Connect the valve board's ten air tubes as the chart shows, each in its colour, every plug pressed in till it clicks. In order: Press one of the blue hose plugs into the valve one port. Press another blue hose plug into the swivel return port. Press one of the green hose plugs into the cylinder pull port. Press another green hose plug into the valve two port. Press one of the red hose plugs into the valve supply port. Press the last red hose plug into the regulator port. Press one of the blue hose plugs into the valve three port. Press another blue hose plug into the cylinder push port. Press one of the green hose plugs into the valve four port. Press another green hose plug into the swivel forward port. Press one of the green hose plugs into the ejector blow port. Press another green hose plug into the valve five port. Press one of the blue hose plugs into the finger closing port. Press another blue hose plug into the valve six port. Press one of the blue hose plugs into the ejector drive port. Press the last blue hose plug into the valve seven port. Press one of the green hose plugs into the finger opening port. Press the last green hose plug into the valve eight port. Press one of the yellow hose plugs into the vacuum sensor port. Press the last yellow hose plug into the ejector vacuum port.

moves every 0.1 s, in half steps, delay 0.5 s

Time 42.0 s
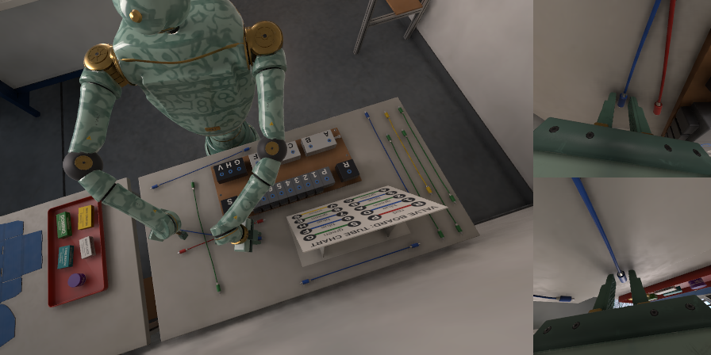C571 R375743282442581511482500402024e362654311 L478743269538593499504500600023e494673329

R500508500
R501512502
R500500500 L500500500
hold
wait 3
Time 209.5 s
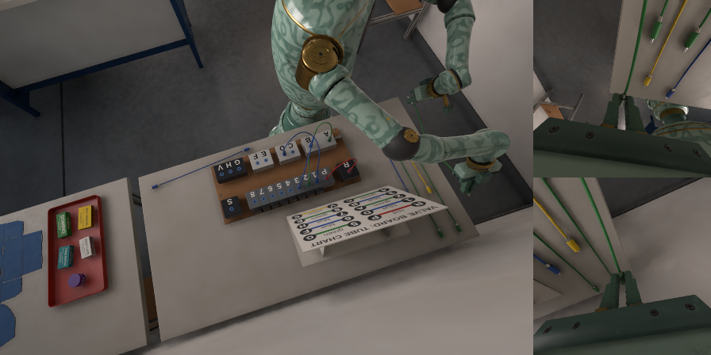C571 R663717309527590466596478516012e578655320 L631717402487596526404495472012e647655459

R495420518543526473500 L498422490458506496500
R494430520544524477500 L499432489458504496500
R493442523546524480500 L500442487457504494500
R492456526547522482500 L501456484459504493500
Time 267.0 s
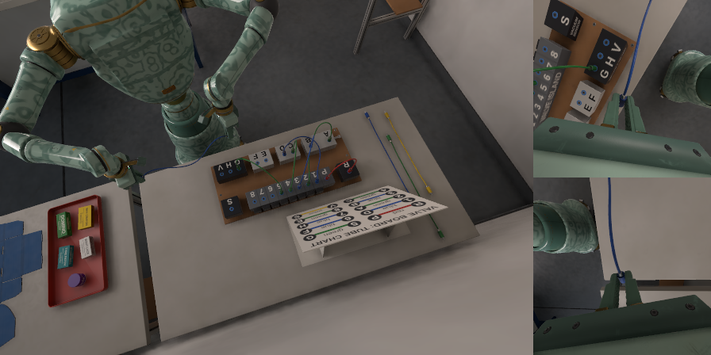C571 R373708319510598514548508413012e299652335 L449707361488595470443518580012e492642439

R546492509520500453500 L424492481477496549500
R536492505518500458500 L438492490479496545500
R521496501514500469500 L458494496485498534500
R511498499510500480500 L475496499490498520500
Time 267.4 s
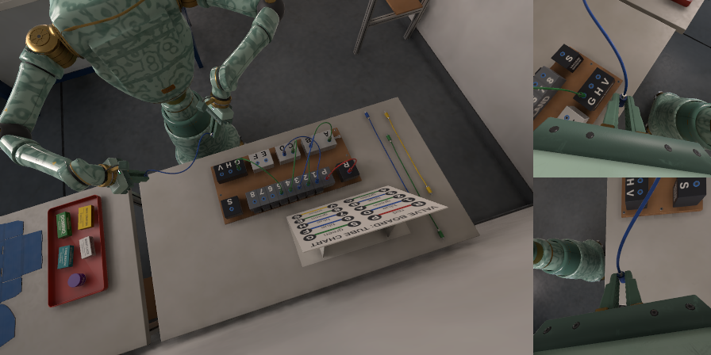C571 R383703320543585531552505415012e295658337 L434702357459577451434512574012e494653445

R504498500504500489500 L488500499494500512500
L496500500
hold
hold
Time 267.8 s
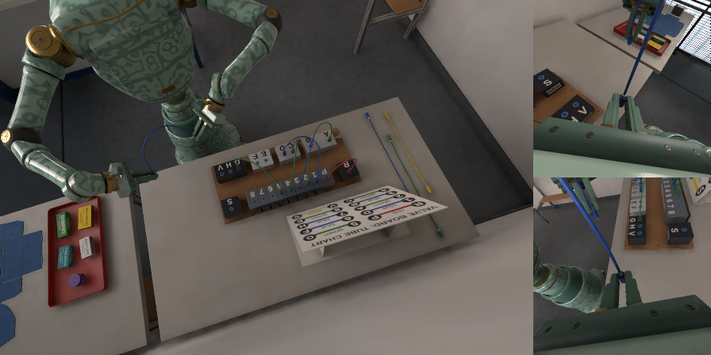C571 R390702320564564542554501416012e295666339 L421701354441554440430501571012e492666448

hold
hold
L498500501
hold
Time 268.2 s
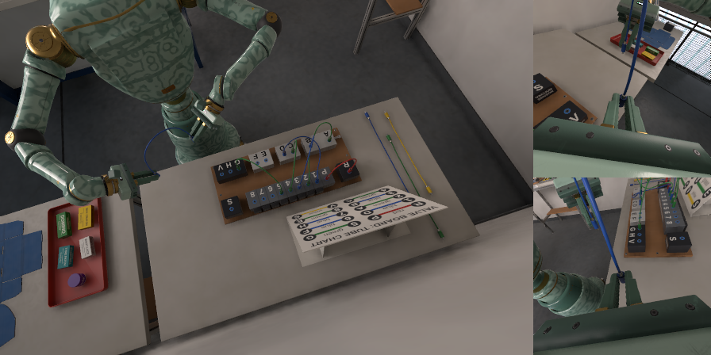C571 R391701320567560543554500416012e295668339 L419700354438550439430499571012e492668449

hold
hold
hold
hold
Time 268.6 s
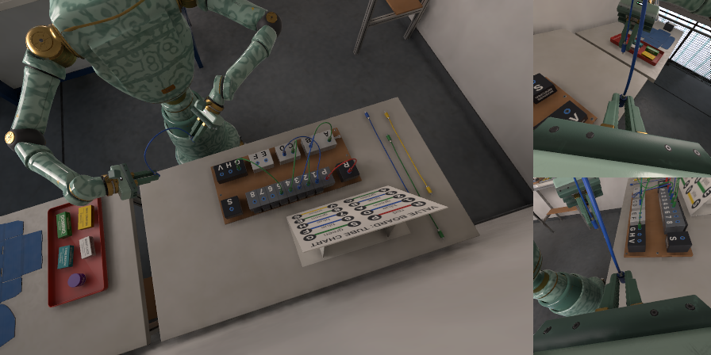C571 R391701320567560543554500416012e295668339 L419701354438550439430499571012e492668449

B503501503
B506501508
B510501512
L500500500 B513502516
B515503520
B518504523
B521504526
B522504529
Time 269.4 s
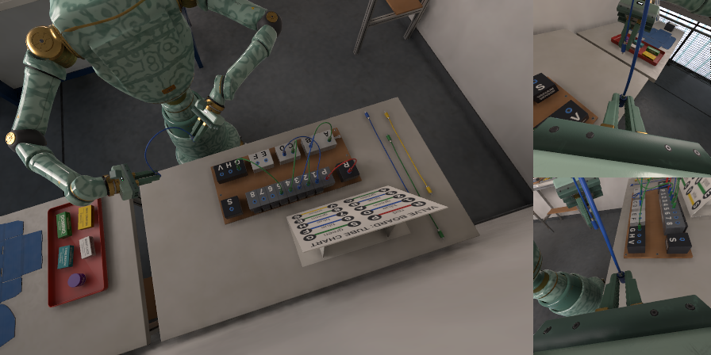C571 R394701320567560544555500416012e299668336 L422701354439550438429500570012e493668449

B524505531
B525505532
B526505533
B527505534
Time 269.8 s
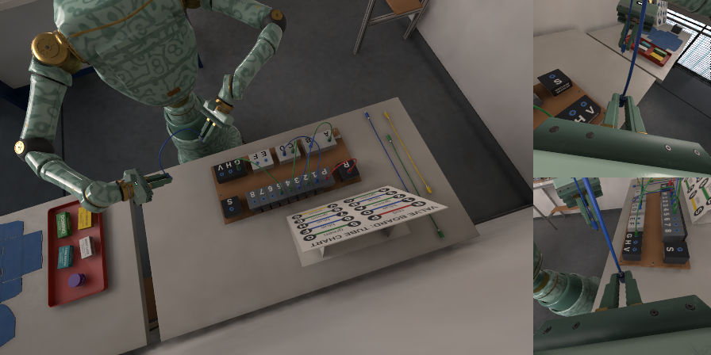C571 R407701317564560548560500420012e312668326 L433700352443550435425500566012e499668453

B526505533
B525505533
B525505532
B524505530
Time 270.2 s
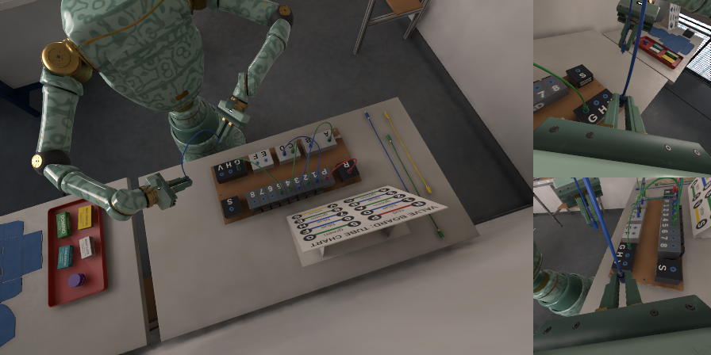C571 R427701314559560553567500426012e332668315 L449701352449550430419500558012e506668458

B521504526
B519504524
B517503521
B514503517
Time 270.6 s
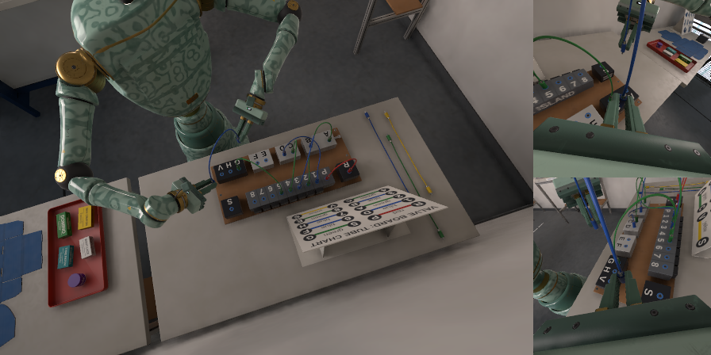C571 R448701313554560559574500433012e353668304 L466701352456550425413500550012e512668464

B510502514
B507501510
hold
hold
